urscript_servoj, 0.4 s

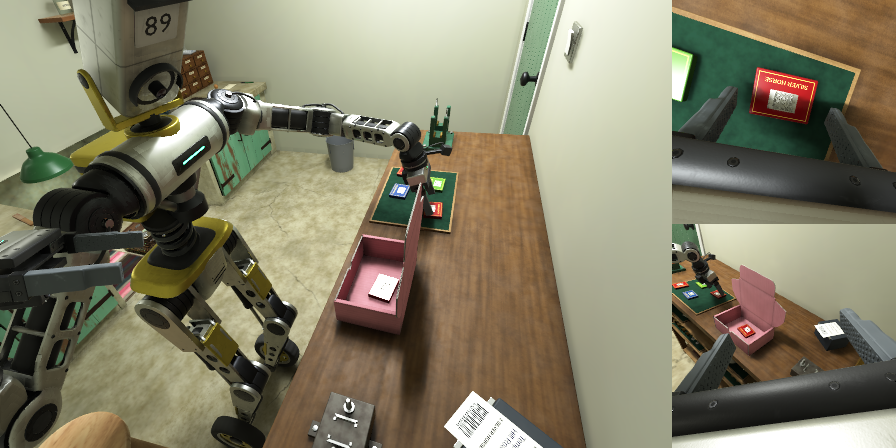R joints -3 48 81 140 -62 91 -19, 257 -318 390, 80 55 -24, 60 -72 35, 110. L joints 57 47 -56 80 57 -75 28, 578 321 50, 36 1 -93, 2 -100 0, 92. Torso joints 447. Camera 595 -511 639, -27 73 -63, 96 28 -9
servoj([-0.0532, 0.8393, 1.4095, 2.4502, -1.0827, 1.5957, -0.3343]) # right
rq_move(0) # right
servoj([0.9943, 0.8199, -0.9825, 1.4022, 0.9976, -1.3122, 0.4895]) # left
rq_move(41) # left
set_torso([0.447])

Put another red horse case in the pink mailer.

servoj([0.9750, 0.7795, -0.9921, 1.3260, 0.9756, -1.2587, 0.4636]) # left
